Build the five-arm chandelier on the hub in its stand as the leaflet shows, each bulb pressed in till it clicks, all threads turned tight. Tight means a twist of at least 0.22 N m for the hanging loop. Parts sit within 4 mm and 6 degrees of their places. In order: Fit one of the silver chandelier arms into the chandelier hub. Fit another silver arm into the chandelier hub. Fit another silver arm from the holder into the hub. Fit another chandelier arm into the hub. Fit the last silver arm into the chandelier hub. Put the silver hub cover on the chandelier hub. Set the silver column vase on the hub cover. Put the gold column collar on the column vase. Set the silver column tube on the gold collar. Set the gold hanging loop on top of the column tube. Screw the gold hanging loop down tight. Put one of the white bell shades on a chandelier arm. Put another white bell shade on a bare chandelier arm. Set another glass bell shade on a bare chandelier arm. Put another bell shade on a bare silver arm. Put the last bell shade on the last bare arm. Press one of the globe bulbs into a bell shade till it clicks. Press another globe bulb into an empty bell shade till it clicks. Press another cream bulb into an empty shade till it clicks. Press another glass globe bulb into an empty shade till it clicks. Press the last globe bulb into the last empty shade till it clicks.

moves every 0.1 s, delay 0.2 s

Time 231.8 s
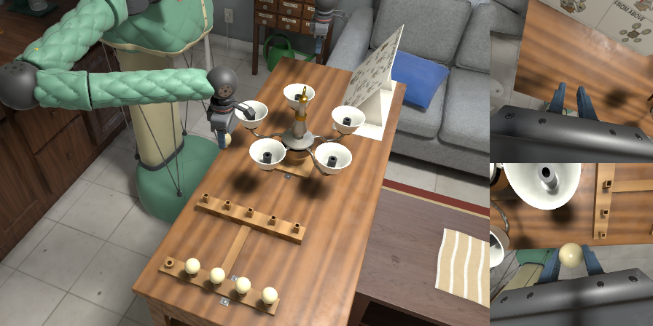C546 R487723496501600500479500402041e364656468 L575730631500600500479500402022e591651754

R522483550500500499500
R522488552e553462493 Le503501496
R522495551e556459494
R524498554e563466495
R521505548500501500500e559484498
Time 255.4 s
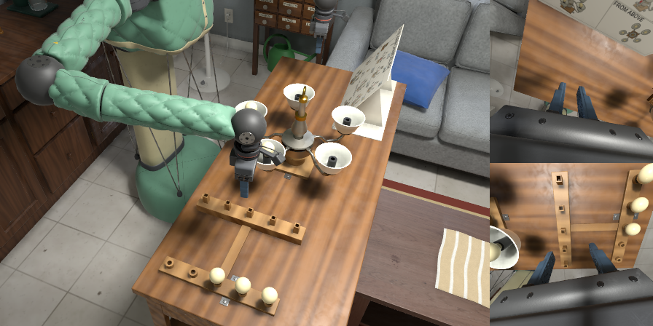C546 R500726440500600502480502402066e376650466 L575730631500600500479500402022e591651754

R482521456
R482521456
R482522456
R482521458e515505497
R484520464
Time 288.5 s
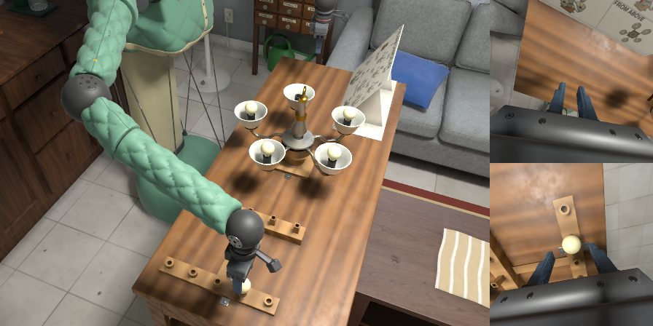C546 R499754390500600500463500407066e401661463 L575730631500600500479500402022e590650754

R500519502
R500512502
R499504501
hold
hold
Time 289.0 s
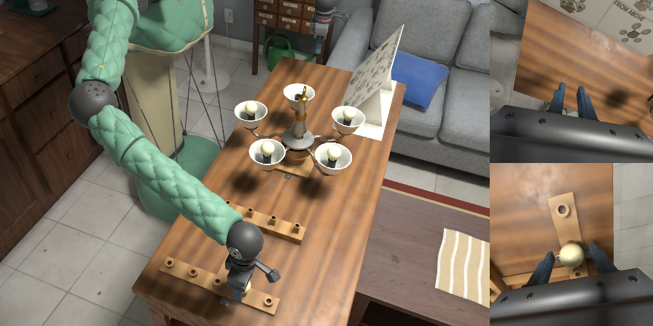C546 R499764390500600500463500407066e404665464 L575730631500600500479500402022e590650754

R499498502500500500460
R500498502500500500460
R500498501500500500460
R500498501500500500460
R499498502500500500490
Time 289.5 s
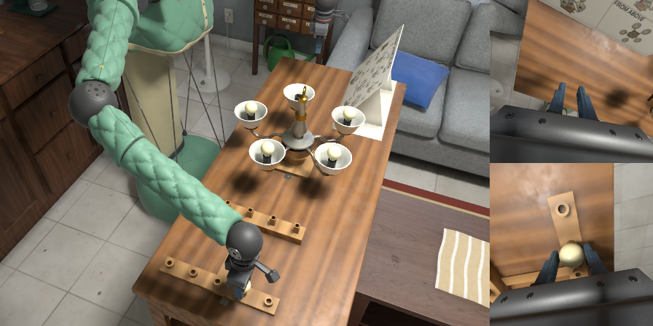C546 R499764390500600500463500407041e404665464 L575730631500600500479500402022e590650754

R499498502500500500490
R499498501500500500490
hold
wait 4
R499494502
R499489502
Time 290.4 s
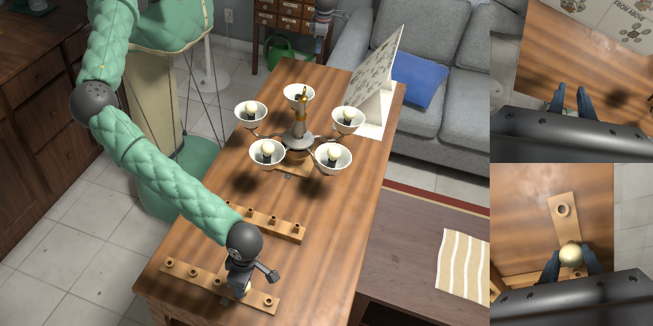C546 R499764390500600500463500407040e404665464 L575730631500600500479500402022e591650754

R500482501
R500478503
R502478511e503492500
R503479521e498490500
R505477532
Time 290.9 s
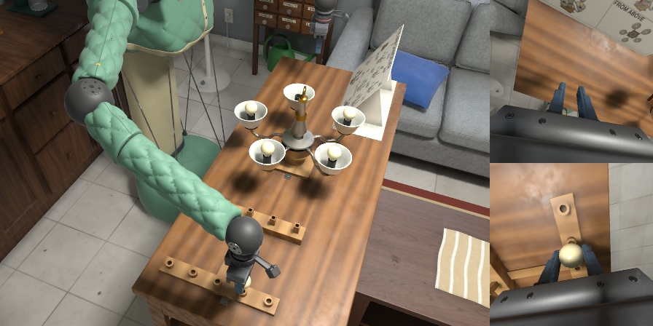C546 R499756391500600500463500407040e401662463 L575730631500600500479500402022e590651754

R506473541500501500500
R508471547
R508471548
R509472549
R509472550500500500500e497491500
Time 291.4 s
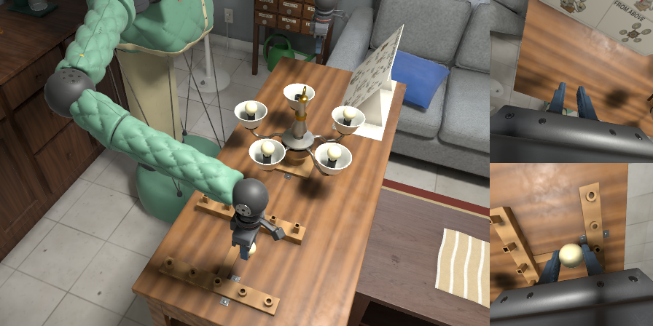C546 R503743412500600499462499408040e390655464 L575730631500600500479500402022e590651754

R509472550e499490501
R508472549
R508472550
R510471550
R510472551500501500500
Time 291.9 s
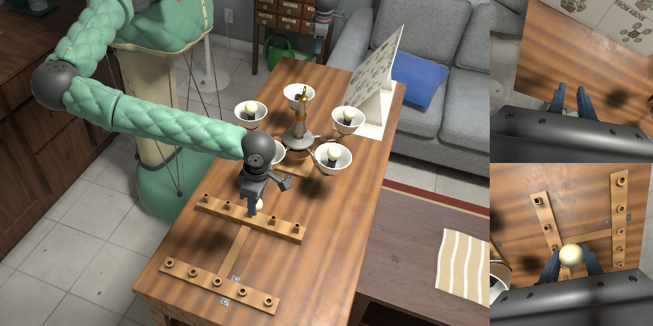C546 R509727441500600499462499408040e385651464 L575730631500600500479500402022e591651754

R510472551e513492499
R510472551e515490499
R510473552e517490499
R510476552e520492499
R511478553500501500500e523492499
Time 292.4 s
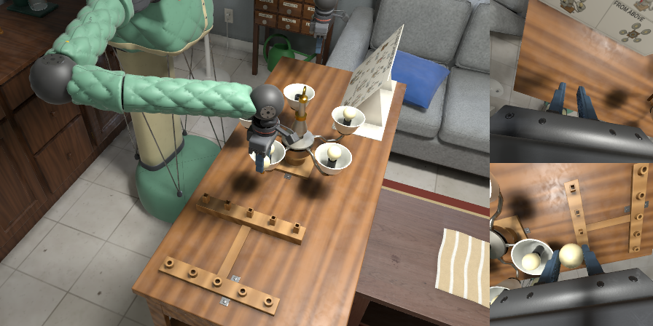C546 R514715464500600498461499408040e387646464 L575730631500600500479500402022e591651754

R512481553e526493499
R512485554e529495499
R512491554e533495500
R514496555e538494501
R516499554500501500500
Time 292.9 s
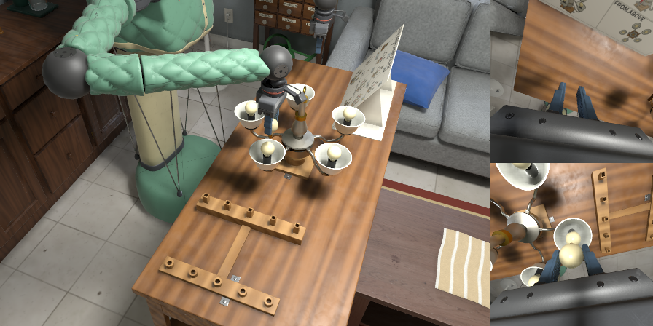C546 R522707496500600498460498408040e398642464 L575730631500600500479500402022e591650754

R517501555
R518505553
R519507552500500500500e550500506
R519508551e551499508
R520509552e552500510
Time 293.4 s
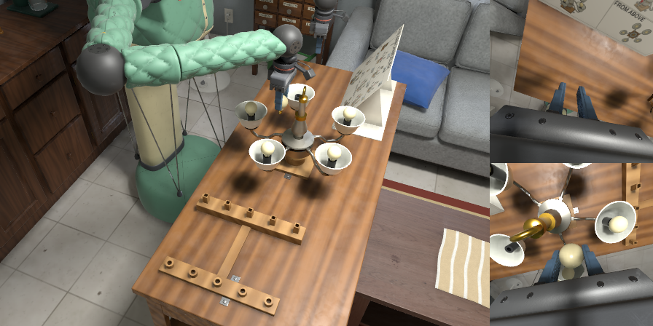C546 R531709521500600498459498409040e419640465 L575730631500600500479500402022e591651754

R521510552e555504513
R521511550e554506515
R520512548500501500500e552507516
R519514545e549507517
R516514539e543507517
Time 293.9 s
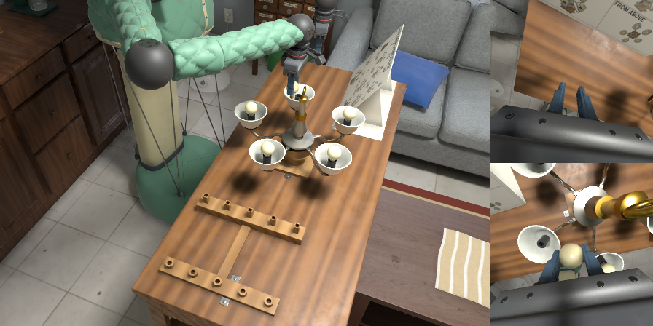C546 R543716548499600497459497409040e446641471 L576730631500600500479500402022e591650754

R512513531
R507511520
R504510511
R501506504
hold
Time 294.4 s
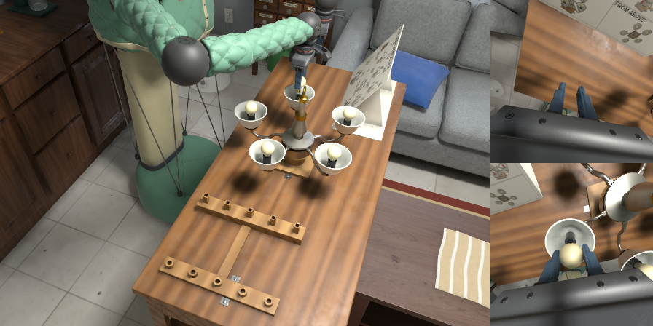C546 R550723563499600497458497409040e461644477 L576730631500600500479500402022e591651754

hold
hold
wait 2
R497499498
hold
hold
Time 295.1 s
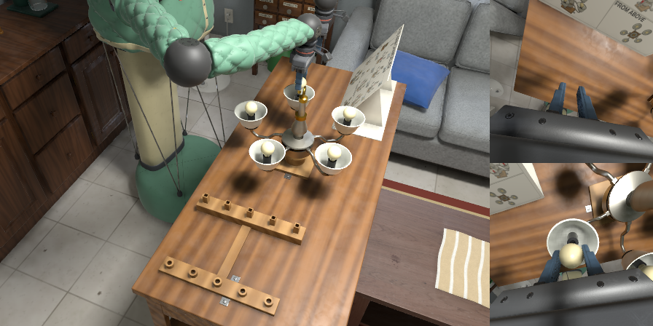C546 R550724563499600497459497409040e461644477 L576730631500600500479500402022e591651754

hold
R499499500
hold
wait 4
R499501499
R499503499
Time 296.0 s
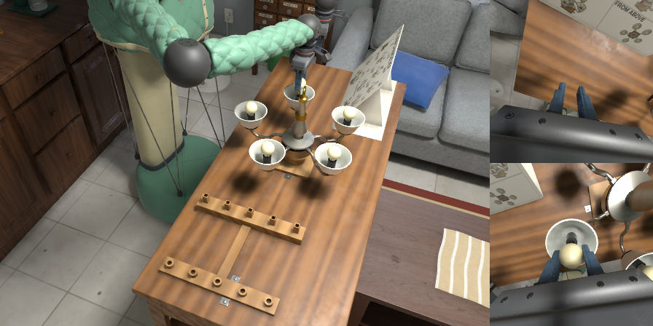C546 R550724563499600498459497409040e461644477 L576730631500600500479500402022e591651754

R499504499
R499504499
R498505500
R498505500
R498504500
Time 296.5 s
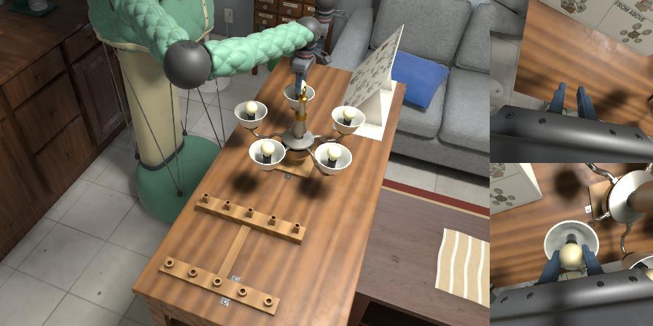C546 R550727562499600497458497409040e461646477 L576730631500600500479500402022e591651754

R499504499
R499503500
R499503500
R499501500499500499500
hold
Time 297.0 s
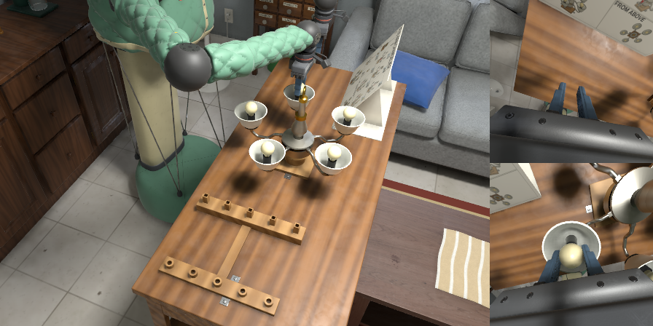C546 R550729562499600498459497409040e462647477 L576730631500600500479500402022e591651754

hold
hold
R498503499
R498508499
R498510499
R498513498
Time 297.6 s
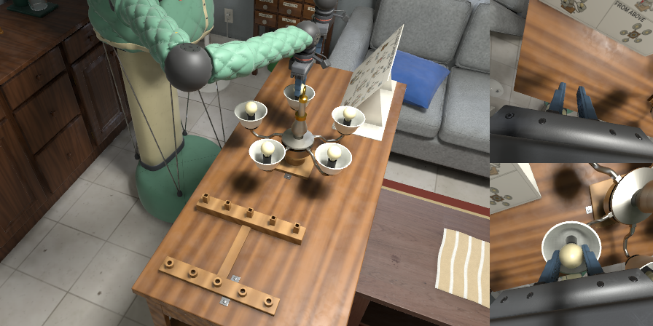C546 R550730562500600497459497409040e462648477 L576730631500600500479500402022e591651754

R498515498
R498515497
R498515497
R498514497
R498508497
